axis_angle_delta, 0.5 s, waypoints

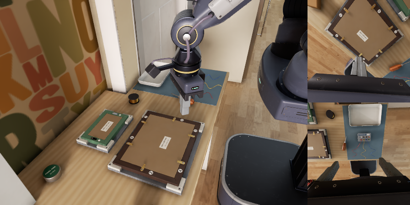R 444 46 307, 0 0 -100, 0 -100 0, 110. L 394 385 149, 0 0 -100, 57 -82 0, 0. Camera 300 843 532, 30 -74 -61, -94 -34 -5

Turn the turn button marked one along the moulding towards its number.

right position: 0.0 0.0 0.0; rotation: 0.76 -0.65 0.06 0.1
left position: -0.2 -0.8 -7.8; rotation: -0.02 -0.01 1.00 18.2
